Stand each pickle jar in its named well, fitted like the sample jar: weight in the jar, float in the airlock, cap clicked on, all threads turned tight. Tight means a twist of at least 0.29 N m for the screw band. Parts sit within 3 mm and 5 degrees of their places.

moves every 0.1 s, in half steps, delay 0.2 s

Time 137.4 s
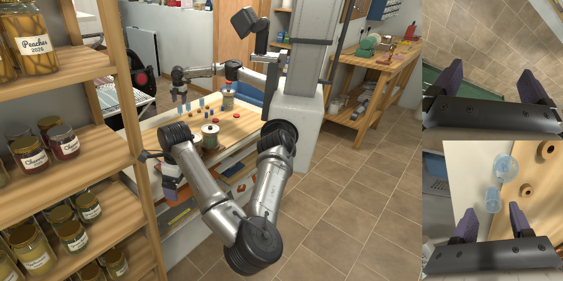C534 R451667610500600500592500460054e532614604 L475637392500600500533500595094e522623333

R501562497
R499554498500500500491
R500546500
R500536500
R501522502
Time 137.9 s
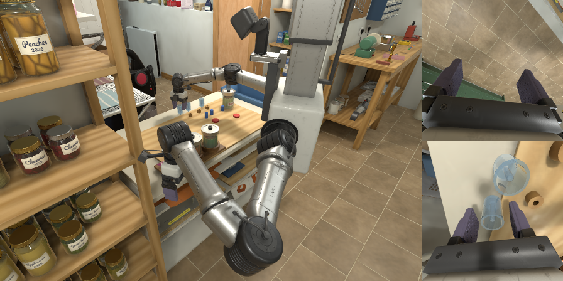C534 R451680609500600500592500460053e531621604 L475637392500600500533500595094e522623333

hold
hold
R500500500500500500475
hold
hold
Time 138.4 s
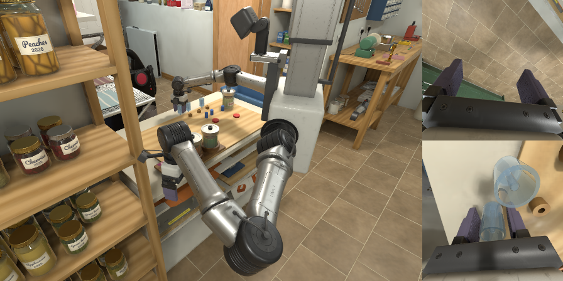C534 R451683609500600500592500460036e531622604 L475637392500600500533500595094e522623333

hold
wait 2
R500460496
R501422484500496500500
R502406457498490501500e512442506
R503424428500484500500e507450501
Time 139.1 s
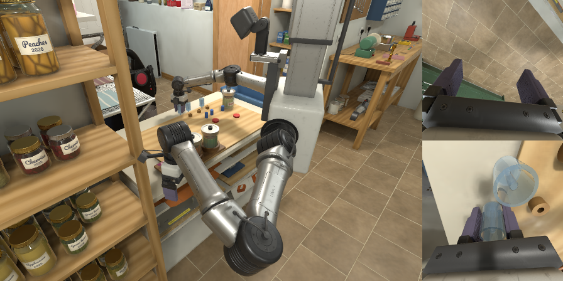C534 R451678608500600500592500460033e532618604 L475637392500600500533500595094e522623333

R506446402500478500500
R506468388500474500500
R507476384499472498500
R506476382499474498500
R504476383500474500500
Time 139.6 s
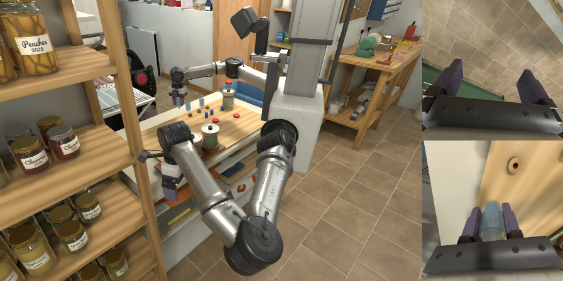C534 R452663587499600501597501477033e531610603 L475637392500600500533500595094e522623333

R507478384500474500500
R507478384499472498500e470480465
R507478384497472499500e465478459
R504476383498474501500
R507478384500474500500
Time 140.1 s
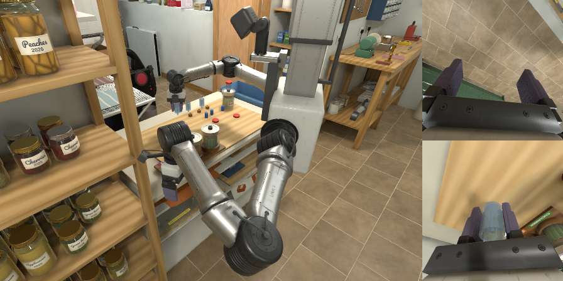C534 R454656557500600500600500501033e524605595 L475637392500600500533500595094e522623333

R507476384500474500500
R507478384500474500500
R507478384500474500500
R507478384500472500500
R505476385500472500500
